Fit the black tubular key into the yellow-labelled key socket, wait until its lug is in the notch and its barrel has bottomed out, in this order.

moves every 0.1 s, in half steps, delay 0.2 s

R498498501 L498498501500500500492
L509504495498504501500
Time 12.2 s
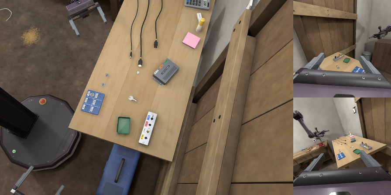C570 R439725259549510586583525450110e347655211 L466713400547507412412516454110e417635456

L529514485494512500484
R497500499 L549518470492518501500
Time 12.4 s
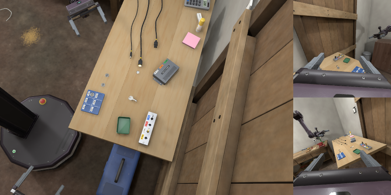C570 R439725259549510586583525450110e347655211 L467714400547507412412515455110e417635456

L562516454492524501477
L568508440494526502500
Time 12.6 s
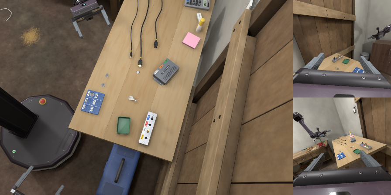C570 R439725259549510586583525450110e347655211 L471716398542504409410514459106e416639456

L565500432499526503492
L560492430503524503500
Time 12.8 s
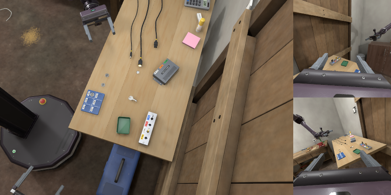C570 R439725259549510586583525450110e347655211 L479717392532501405406512468087e415646455

L557486428508522504492
L555484427513522502500
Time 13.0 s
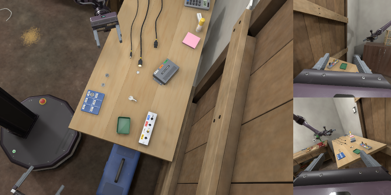C570 R439725259549510586583525450110e347655211 L486717384523501403403511477079e417651452

L553484428518520502500
L552482431520518501492
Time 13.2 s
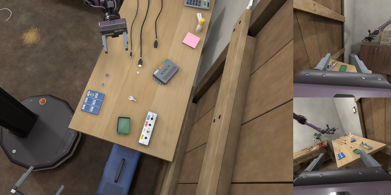C570 R439725259549510586583525450110e347655211 L493716376514504401402511486071e422652450

L550480431524516502500
L550480433528516501493
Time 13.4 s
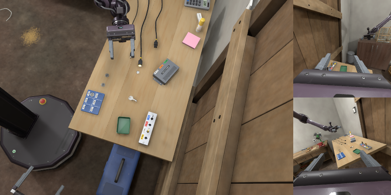C570 R439725259549510586583525450110e347655211 L499714368507510401401511494064e428651447

L548480434532514499500e568482452
L547480436533512499492
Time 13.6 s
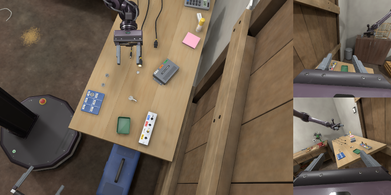C570 R439725259549510586583525450110e347655211 L505712360500519402401510502057e434649444

L541482443533512499500
L541482449535512498492
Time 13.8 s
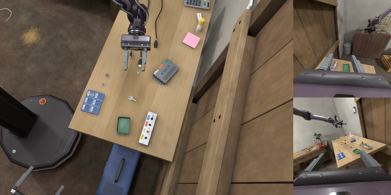C570 R439725259549510586583525450110e347655211 L511710353495530405401510508049e441647439

L538482452535510498500
L537484455535508498492
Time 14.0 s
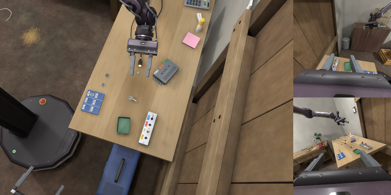C570 R439725259549510586583525450110e347655211 L515709347491542410401509514041e448644433

L536486459535508498500
L535486462535508496492
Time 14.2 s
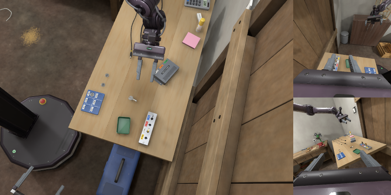C570 R439725259549510586583525450110e347655211 L520707342488554417402507519033e455640425

L532486465535506496500
L531488468535506496500
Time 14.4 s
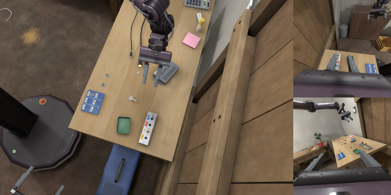C570 R439725259549510586583525450110e347655211 L524706337486565425403505523025e461635416

L530490470535506496500
L527488473531506497500
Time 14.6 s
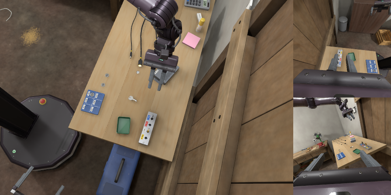C570 R439725259549510586583525450110e347655211 L528705334485574434403503526024e465630406

L519490481522504496500
L509492490512502498500
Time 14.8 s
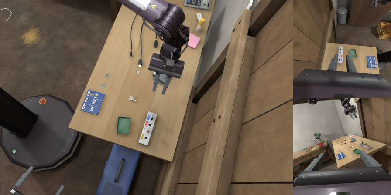C570 R439725259549510586583525450110e347655211 L532704330485582445404501528024e467626393

L498496501504500499500
hold
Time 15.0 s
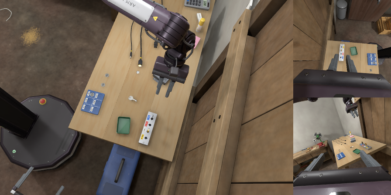C570 R439725258549510586583526450110e347655211 L535703328485586451404500530024e468625382

L494500508500500500500
hold
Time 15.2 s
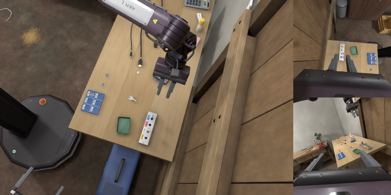C570 R439725258549510586583525450110e347655211 L535702328485587452404500530024e468625379

hold
R500500500 L494502500
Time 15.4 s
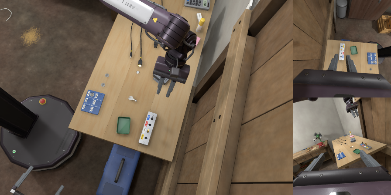C570 R438725259549510586583525450110e347655211 L535702328485587452405500530024e468625379

R499506503e504512501 L494508502e500516487
R497516503e504522501 L495516504e498526488
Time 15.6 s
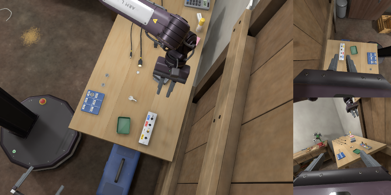C570 R439725259549510586583525450110e347655211 L535703328485587452405500530024e467625379

R497524503e504530501 L493524505e499534490
R499532503e504538501 L495532504e499540490
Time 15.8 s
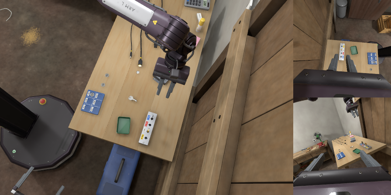C570 R439726259549510586583525450110e347656211 L535704328485587452405500530024e467626379

R499542503e507546502 L495542504e499548490
R499550503e510552503 L494550502e499554490
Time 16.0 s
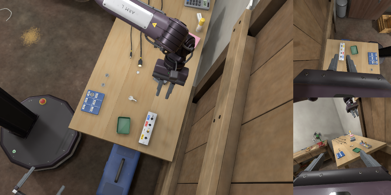C570 R438730259549510586583525450110e347659211 L535707328485587452405500530024e467629379

R499550503e510552503 L494550502e499554490
R499544503e505548502 L494544502e499550490
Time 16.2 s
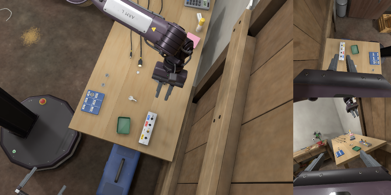C570 R439735259549510587583525450110e347664211 L535713328485587452405500530024e467633379

R498542501e505546502 L494542502e499548490
R496538501e504542501 L493538505e499546492
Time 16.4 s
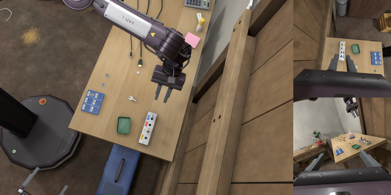C570 R439741259549510587583525450110e348669211 L535718328485587452405500530024e467639378

R499536503e504542501 L493538505e499546492
R499534503e504542501 L495536504e499544492
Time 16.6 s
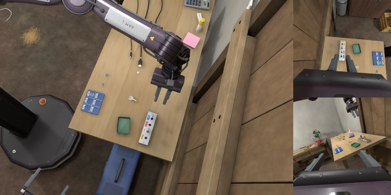C570 R439746259549510586583525450110e348674212 L535723328485587452405500530024e467644378

R499538503e505544502 L494538502e499546490
R499538503e504544501 L494538502e499546490
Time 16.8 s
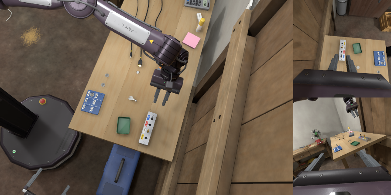C570 R439750259549510587583525450110e348678211 L535728328485587452405500530024e467648378

R499540503e504544501 L494540502e499548492
R498540501e504546501 L495540504e499548492
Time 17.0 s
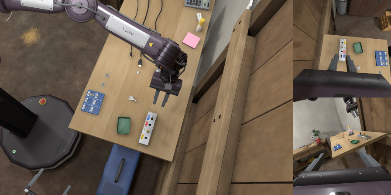C570 R439754259549510587583526450110e348683212 L535732328485587452405500530024e467652378

R498540501e504546501 L495540504e499548492
R499540503e504546501 L495540504e499548492
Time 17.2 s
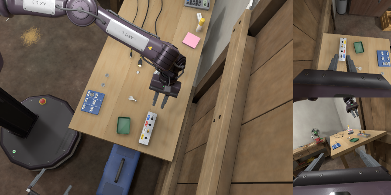C570 R439759259549510587583525450110e348687211 L535737328485587452405500530024e467657378

R499542503e505548502 L495542504e499550490
R498542501e505546502 L497540503e499548490
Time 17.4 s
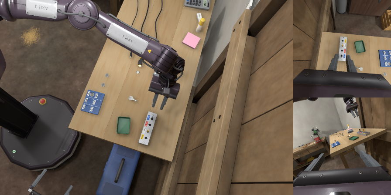C570 R439764259549510587583525450110e348692211 L535741328485587452405500530024e467662378

R499540503e504544501 L494540502e499546492
R499538503e504544501 L494540502e499546492
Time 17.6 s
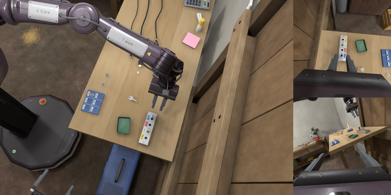C570 R439769259549510586583526450110e348697212 L535746328485587452405500530024e467667378

R499536503e504542501 L494538502e499546492
R498538501e504542501 L494538502e499546492
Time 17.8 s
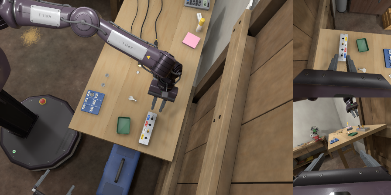C570 R439773259549510587583525450110e348702212 L535751328485587452405500530024e467671378

R498538501e504544501 L495538504e499546492
R499534503e502542499 L495534504e500542494
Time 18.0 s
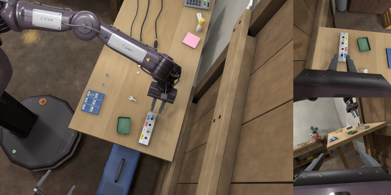C570 R439777259549510587583525450110e348706211 L535755328485587452405500530024e467676378

R499526503e499534498 L496524501e500536494
R499514503e502524499 L497514503e499526492
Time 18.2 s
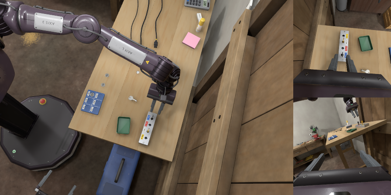C570 R439782259549510587583525450110e348711211 L535760328485587452405500530024e467680378

R499506503 L495506504
hold
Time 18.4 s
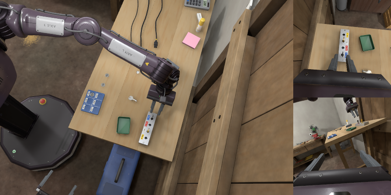C570 R439785259549510586583525450110e347714211 L535762328485587452405500530024e467684379

hold
hold
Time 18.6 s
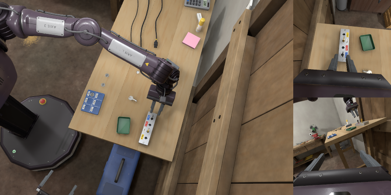C570 R439785259549510586583525450110e347715211 L535762328485587452405500530024e467685379

hold
L492514496
L490532491
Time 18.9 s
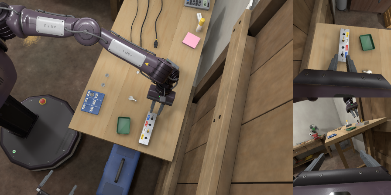C570 R439785259549510586583525450110e347715211 L535763328485587452405500530024e467685379

L489540487
L489540487
